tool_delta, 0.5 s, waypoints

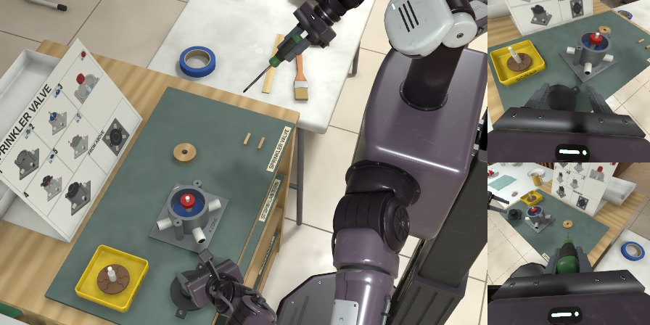R 122 1162 1170, -69 64 -33, -42 0 91, 29. L -82 1331 655, -41 65 64, 84 0 54, 76. Base. Camera 1434, 1 81 58, 100 -1 0

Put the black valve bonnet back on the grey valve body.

R500500500500500500471 L460478474504500498500 B500500500
